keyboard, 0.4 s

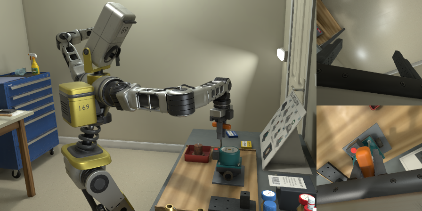R 239 446 1180, 0 100 0, 62 0 79, 17. L -282 211 1870, 0 100 0, -53 0 84, 110. Base. Camera 615, -1 25 97, 100 4 0

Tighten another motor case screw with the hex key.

R> e47 x17
